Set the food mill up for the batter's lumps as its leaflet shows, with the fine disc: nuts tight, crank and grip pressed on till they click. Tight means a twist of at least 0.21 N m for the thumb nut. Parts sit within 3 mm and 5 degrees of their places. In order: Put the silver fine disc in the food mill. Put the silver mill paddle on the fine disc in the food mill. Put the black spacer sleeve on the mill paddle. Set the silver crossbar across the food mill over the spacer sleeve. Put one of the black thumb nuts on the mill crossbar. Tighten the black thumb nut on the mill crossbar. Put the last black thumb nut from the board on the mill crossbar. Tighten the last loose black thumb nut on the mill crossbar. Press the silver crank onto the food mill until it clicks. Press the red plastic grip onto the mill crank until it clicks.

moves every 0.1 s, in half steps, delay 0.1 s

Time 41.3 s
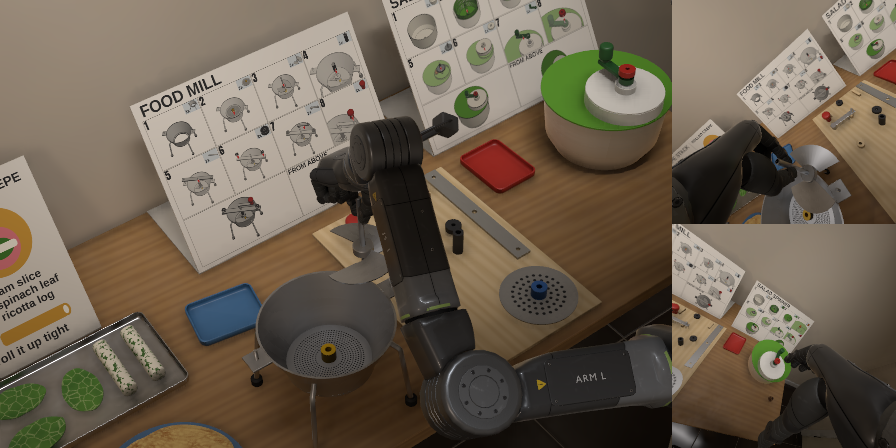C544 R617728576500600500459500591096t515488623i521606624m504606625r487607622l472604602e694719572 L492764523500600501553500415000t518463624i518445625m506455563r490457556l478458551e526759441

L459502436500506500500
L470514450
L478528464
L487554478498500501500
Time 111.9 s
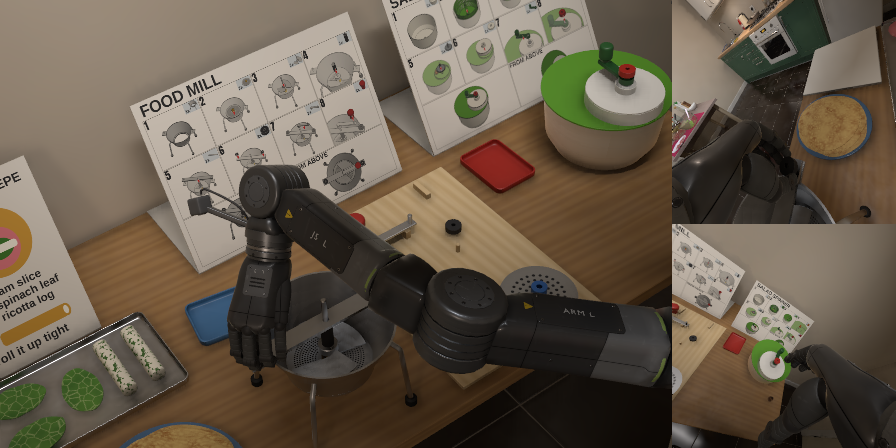C544 R617728576500600500459500591096t515488623i521606624m504606625r487607622l472604602e694719572 L458792490500600500532500595021t516471625i521434625m504437625r487440622l473438610e524751461

L501498497500604500500
L502498496500606500500
L502496496501608502500
L502496496501610502500
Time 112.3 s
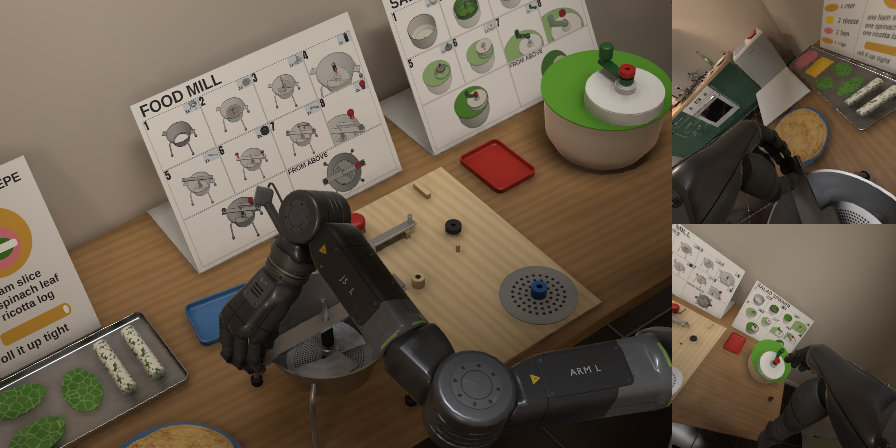C544 R617728576500600500459500591096t515488623i521606624m504606625r487607622l472604602e694719572 L458792490501600500588500547021t516471624i521434625m504437625r487440622l473438610e526764440

L502496499500608500500
L502496499500608500500
L503498498503610501500t499487497i499508499
L503498498503608501500
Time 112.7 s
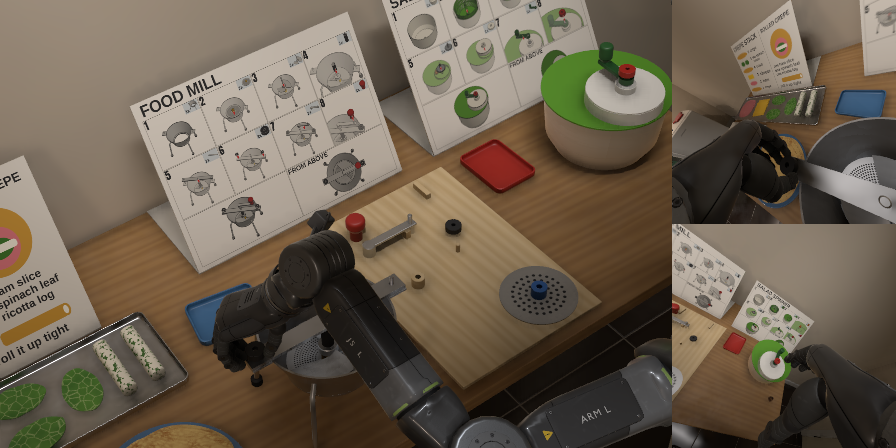C544 R617728576500600500459500591096t515488623i521606624m504606625r487607622l472604602e694719572 L458792489501600499595499470020t517470624i521433625m504436625r487440622l473438610e529775430

L503496498501606502500
L502498499500602500500t499489497i500510497m500504498
L503498501500594500500
L503496498500584500500
